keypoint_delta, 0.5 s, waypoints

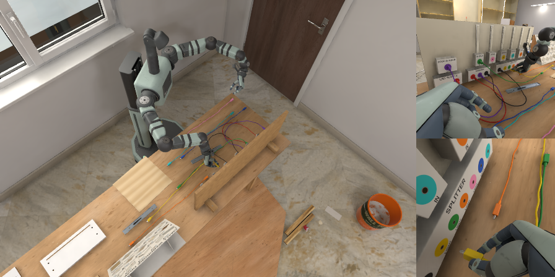R 137 1830 805, 81 57 -10, -54 68 -49, 3, tips 14 28 104, 13 49 105, 6 38 53, -9 36 47. L 248 1693 1306, -68 62 -40, -51 -1 86, 15, tips 12 -20 104, 13 -59 105, 6 -36 62, -8 -34 55. Base. Camera 1892, 4 88 48, 100 -5 0

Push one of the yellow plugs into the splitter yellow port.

R526507496495505483499500491t501507498i501492497m500500500r500499501 L500500500502500496497500504t500500500i500500500m500500500r500500500 B500500500
